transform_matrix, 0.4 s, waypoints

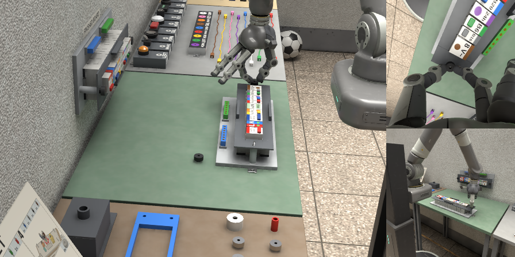R 364 -310 96, 0 0 -100, 90 43 0, 14, tips 0 -21 176, 30 124 157, 0 16 176, -30 125 157. Camera 418 1530 837, 7 -89 -45, -100 -9 4
matrix: -0.430 0.903 0.002 0.364 0.903 0.430 -0.002 -0.310 -0.003 0.001 -1.000 0.096; gripper: 0.014; thumb: 0.000 -0.021 0.176; index: 0.030 0.124 0.157; middle: 0.000 0.016 0.176; ring: -0.030 0.125 0.157

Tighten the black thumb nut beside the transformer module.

matrix: 0.428 0.904 -0.004 0.364 0.904 -0.428 0.000 -0.311 -0.002 -0.003 -1.000 0.092; gripper: 0.016; thumb: 0.000 -0.020 0.176; index: 0.030 0.125 0.157; middle: 0.000 0.020 0.179
